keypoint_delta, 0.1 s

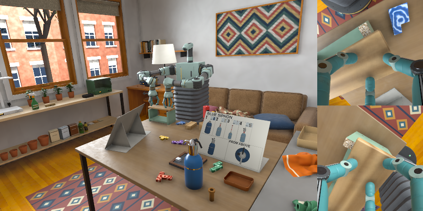R -88 532 2071, 0 100 0, 62 0 79, 49, tips 0 -33 147, 29 16 146, -28 16 147. L 68 532 1951, 0 100 0, 79 0 -61, 50, tips 0 33 147, 29 -16 147, -28 -16 146. Base. Camera 705, -2 26 97, 100 7 0

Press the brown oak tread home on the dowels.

R501513500496499496501499503t500500500i500500500m499501500 L501511501503501497496501502t500500500i500500500m500500500 B500500500
